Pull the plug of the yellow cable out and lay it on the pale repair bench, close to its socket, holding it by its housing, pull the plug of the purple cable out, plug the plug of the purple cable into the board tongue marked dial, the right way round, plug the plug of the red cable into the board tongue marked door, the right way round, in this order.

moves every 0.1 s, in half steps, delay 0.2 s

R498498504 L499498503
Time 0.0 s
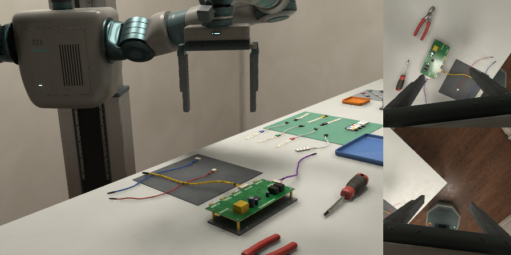C517 R384549472500600500401500515128e322494529 L513564488500600500401500515128e552511563

hold
L502506503499496498500
L505518504498490494500
L513534505495480489500
L519550506493472486500e509532503
L526562509490464482500e514540510
L528572512486458480500e516548513
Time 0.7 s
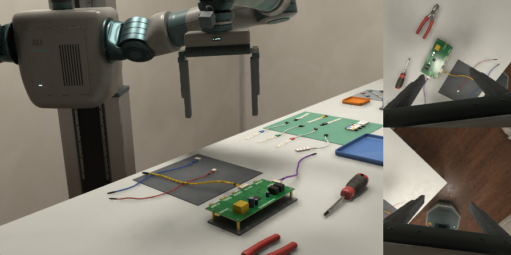C517 R384549472500600500401500515128e322494529 L514568488504600499400504508128e553512563

L532576514482454481500e517550517
R497498502 L532578514476450480500e520552525
L531574517470448482500e519554528
L528570519467448484500e520556532
L524560520465450488500
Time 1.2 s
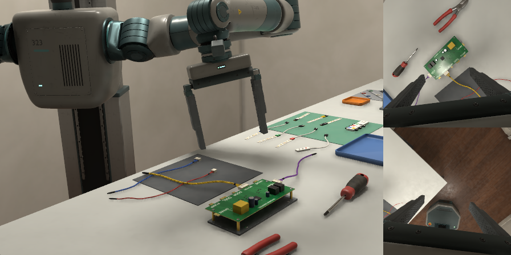C517 R384549472500600500401500515128e322494529 L521583490518598490404516476128e556522566

L519552521463452492500
L516540520462456495500
L511530519463462496500
L507522517467468498500
L503516515473474499500
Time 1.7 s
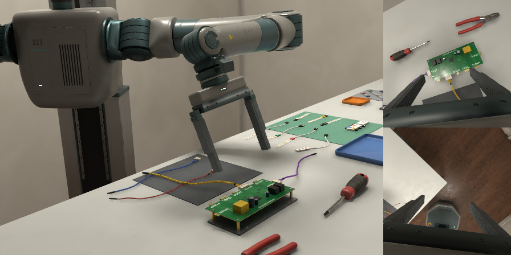C517 R384549472500600500401500515128e322494528 L526595494532592475420512441128e560532574

L502510513480482502500
L498504508487488502500
L499500506
hold
hold
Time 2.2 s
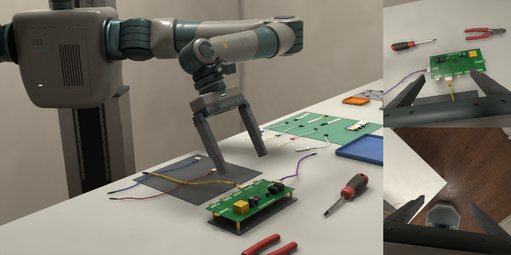C517 R384549472500600500401500515128e322494528 L527598496536587466430501428128e562536580

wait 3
L498496504
L496494505
hold
L498496504
hold
hold
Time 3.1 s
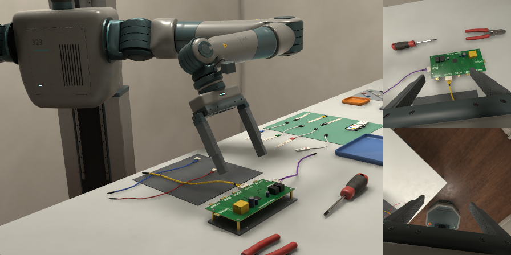C517 R384549472500600500401500515128e322494528 L526598497536587466430500428128e562536580

L498506501500500500473
L498514501498500501460
L498522501497500499460
L499524503499500498460
L499524503499500498463
L498524501500500500485
L498524501
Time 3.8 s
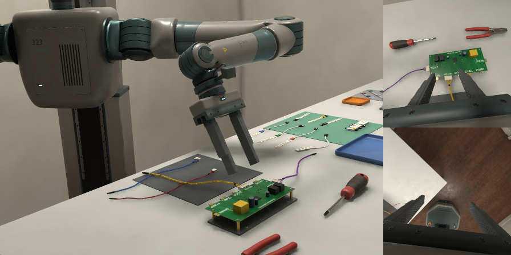C517 R384549472500600500401500515128e322494528 L526601497536587465431500428051e562537580

L498526501
L499528503
L498528501
L498526501
L497522502
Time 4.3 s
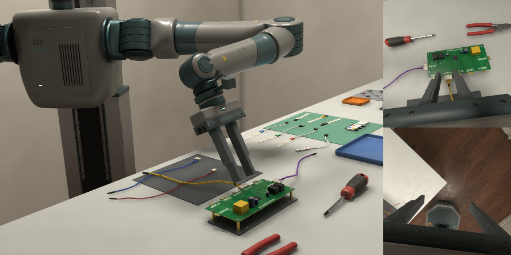C517 R384549472500600500401500515128e322494528 L526607496536587465431500428036e562537579

L498514504
L499506503
hold
hold
hold
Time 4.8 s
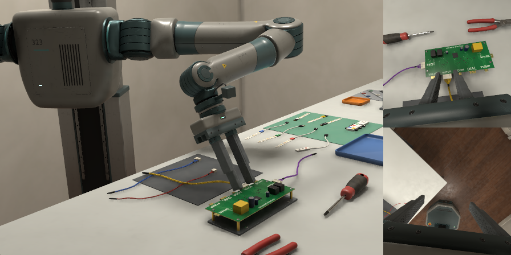C517 R384549472500600500401500515128e322494528 L526612496536587465431500428036e562537578

L497498502500500500464
hold
hold
hold
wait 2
L493498507
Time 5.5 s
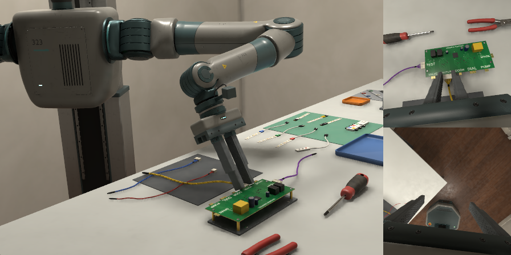C517 R384549472500600500401500515128e322494528 L526612496536586465431500428025e562537578

L487498514
L482498520
L477498523
L474498525
L477496523
R499498503 L487496514
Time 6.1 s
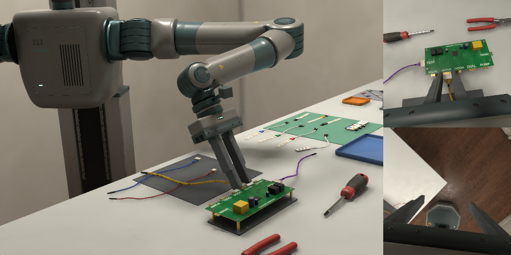C517 R384549472500600500401500515128e322494528 L524612498536586465430500428025e562537578

hold
hold
hold
hold
L489500495499496498500
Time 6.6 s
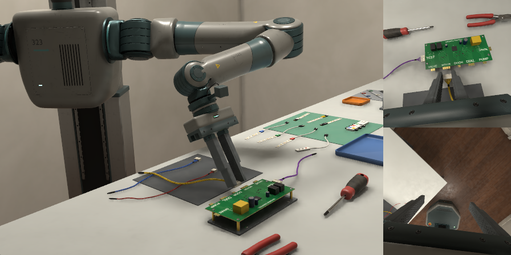C517 R384549472500600500401500515128e322494528 L522612500536587465431500428025e562537578

L481502486499490498500
L467506474499480498500
L459506465500474500500
L460508467500474500500
L467508474500476500500
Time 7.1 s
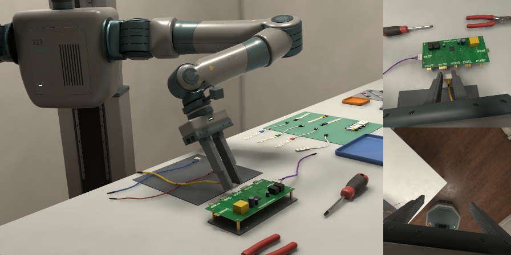C517 R384549472500600500401500515128e322494528 L519613498539586467436500424025e560536572

L477512484
L486516490
L492518496
L496518498
L497512502
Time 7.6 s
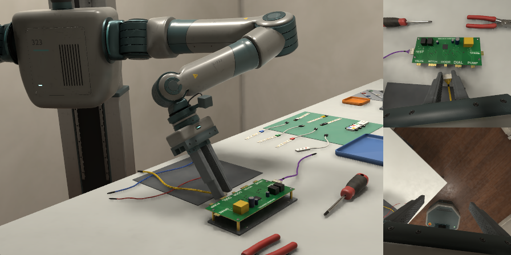C517 R384549472500600500401500515128e322494528 L514615493543586473446500416025e553532557

hold
hold
L498498501
hold
hold
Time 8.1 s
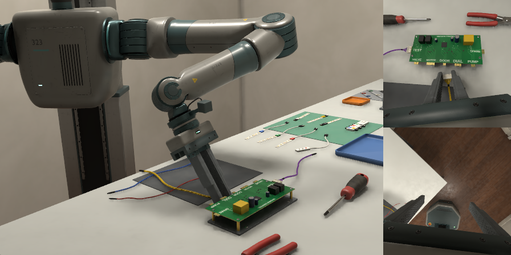C517 R384549472500600500401500515128e322494528 L514618493542586472446500416025e553533556

L498498501500500500510
hold
hold
hold
L498492501
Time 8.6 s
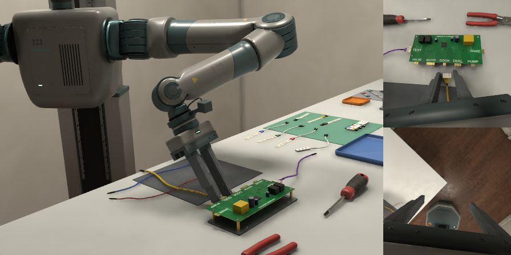C517 R384549472500600500401500515128e322494528 L514618493542586473446500416035e552533556

L498476501
L498452501500504500500
L498424501500512500500
L504414502500520500500
L512424504499530498500
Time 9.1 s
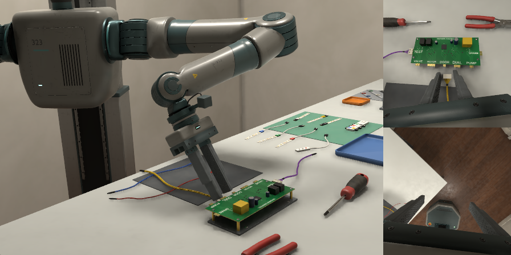C517 R384549472500600500401500515128e322494528 L514613492542586472445500417035e553532557

L521448505499536498500
L526470506500542500500
L528486505500546500500
L530494508500548500500
L532496507499548498500
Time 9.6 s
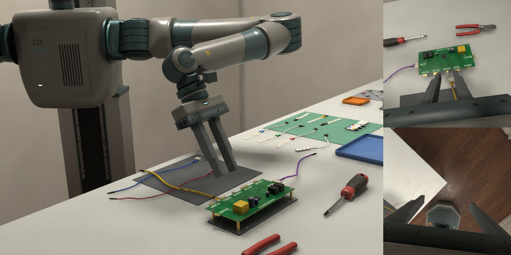C517 R384549472500600500401500515128e322494528 L517602493534586463427500432035e559533569

L533496509499548498500
L533496509499548498500
L534496510498550501500e511540592
L534498510498550501500e508542592
L534498510498548501500e505542584
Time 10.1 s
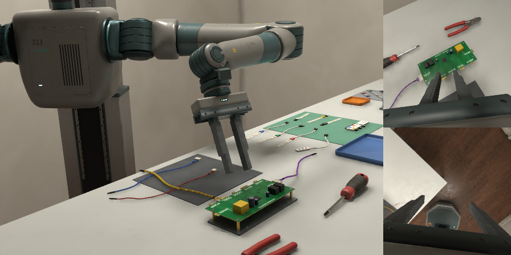C517 R384549472500600500401500515128e322494528 L524601494520586454408500460035e564540589

L532498512500548500500
L532498512500548500500
L532496512500550500500
L532496512500550500500
L534496513499550498500
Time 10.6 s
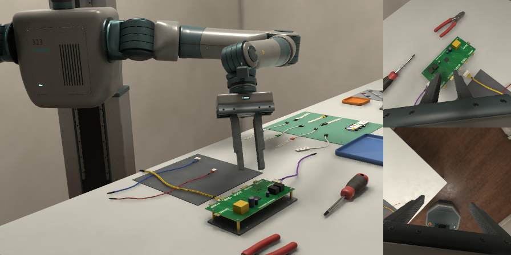C517 R384549472500600500401500515128e322494528 L531602496503587450400500494035e565548605

L532496514497548499500
L532496514497548499500e497514524
L533496516498548501500e497512514
L530498516500550500500e499508498
L526498513500550500500
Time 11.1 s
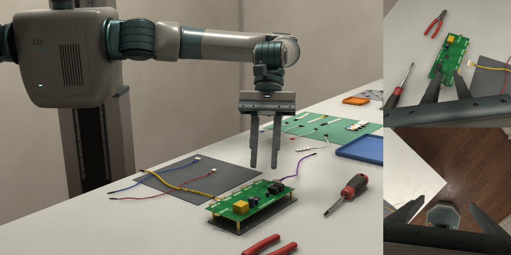C517 R384549472500600500401500515128e322495528 L538601498486586451404500528035e565550614

L522502511499548498500
L521510512499546498500
L519518514500542500500
L514528513500536500500
L508526509500526500500
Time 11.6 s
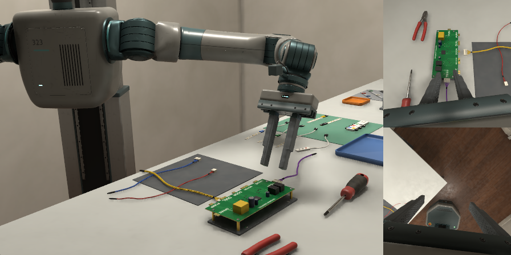C517 R384549472500600500401500515128e322495528 L543603501470586459419500559035e564551614

L503518505
hold
hold
hold
L498508501499500498500
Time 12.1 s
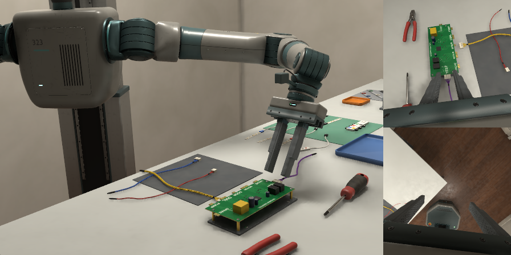C517 R384549472500600500401500515128e322495528 L545607502464586464428499570035e565550611

L498518501
L499526503501500497500
L499526503e500504493
hold
hold
hold
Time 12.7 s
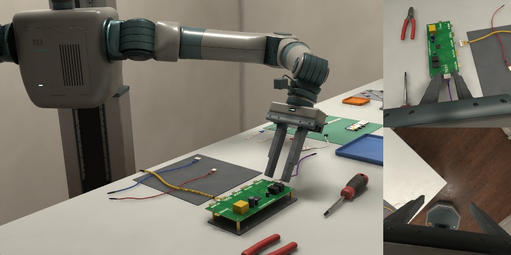C517 R384549472500600500401500515128e322495528 L545611502465587464428500570035e565550611

hold
L498498501500500500466
hold
hold
hold
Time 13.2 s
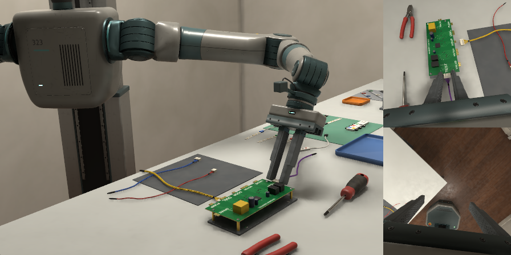C517 R384549472500600500401500515128e322495528 L545612502466587464428500570020e565551611

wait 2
L503498508
L509498513
L515498519
L519498524
L523498526
L523498526
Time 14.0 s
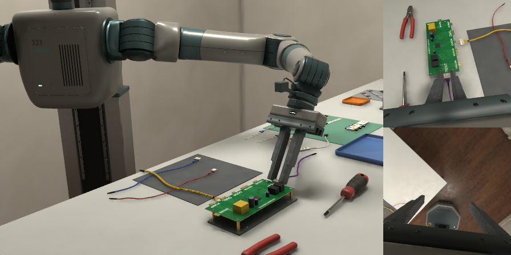C517 R384549471500600500401500515128e322495529 L546612502465586464429500570020e564551612

R499498503
L502498506
hold
L498496504
hold
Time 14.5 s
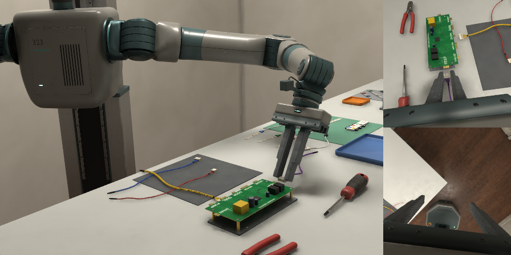C517 R385549472500600500401500515128e322495528 L549612506465587464428500570020e564552615

hold
L499498503
L497496502
L490492507500492500500
L481486515500482500500
L468482524500468500500
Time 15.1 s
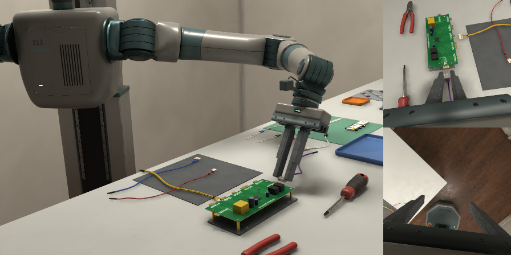C517 R384549472500600500401500515128e322495528 L549612506465587464428500570020e564552615

L458478531500460500500e490516553
L450476530500454500500e490514553
L446476523500452500500e492510537
L446482510500452500500
L450488501500452500500
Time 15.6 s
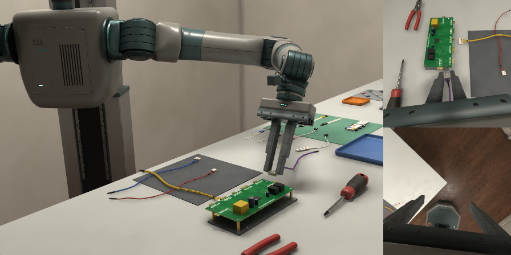C517 R384548472500600500401500515128e322495528 L543609510474587458415500553020e563554624

L455494492500452500500
L461496486500452500500
L462500477500452500500e509490450
L461502471498452501500
L459504465498452501500
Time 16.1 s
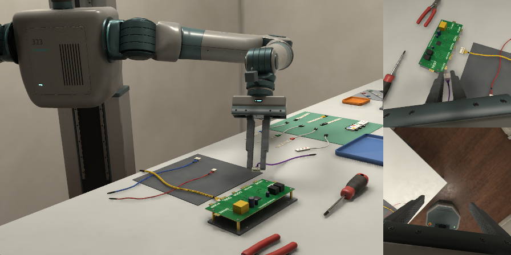C517 R384549472500600500401500515128e322495528 L534607510490587452402501521020e563553625

L457506462500452500500
L455506463500450500500
L455506463500450500500
L455506463500450500500
L456506465499452498500
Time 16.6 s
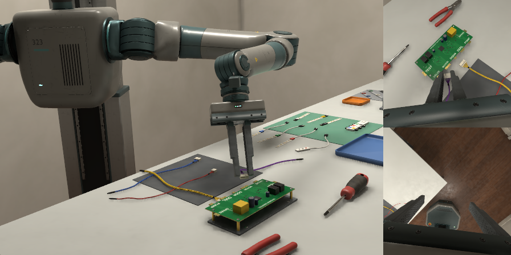C517 R384549472500600500401500515128e322495528 L526609503507587451401501487020e565548609

L456504465499452498500
L454504466499452498500
L453504464500450500500
L454506466500450500500e451450356
L462506473500454500500
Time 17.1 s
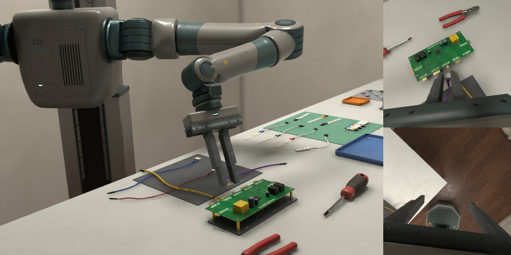C517 R384549472500600500401500515128e322494528 L517610495523587456411501454020e563538582

L472502478500460500500
L485500481500474500500
L494500480500486500500
L501500480
L509498482
